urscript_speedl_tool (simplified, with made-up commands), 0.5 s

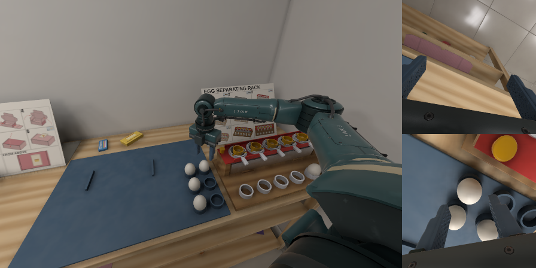R 14 405 432, 0 100 0, 84 0 -55, 52. L -553 305 -84, 0 100 0, -86 0 -51, 110. Base. Head -31 35. Camera 513, 0 58 81, 100 0 0

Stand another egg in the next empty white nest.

right: speedl(in_tool([-0.005, 0.001, 0.053, 0.00, 0.00, 0.00]), a=5)
right: rq_move(133)
left: speedl(in_tool([0.000, 0.000, 0.000, 0.00, 0.00, 0.00]), a=5)
left: rq_move(0)
set_base([0.000, 0.000, 0.000])
set_head([0.00, 0.00])
